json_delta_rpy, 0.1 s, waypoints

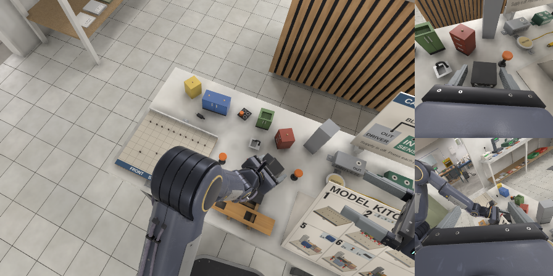R 419 -138 1182, 43 86 -27, 81 -50 -31, 110. L 552 -19 875, 60 -52 -60, -65 -76 0, 74. Base. Camera 230 127 1687, 41 11 -91, 27 -96 0

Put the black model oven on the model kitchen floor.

{"right": {"position": {"x": 0.5, "y": -0.2, "z": -0.2}, "rotation": {"roll": 0.0, "pitch": -0.1, "yaw": 0.0}}, "left": {"position": {"x": -0.3, "y": 0.2, "z": 1.2}, "rotation": {"roll": -0.6, "pitch": -0.1, "yaw": -0.2}, "grip": 0.35}}
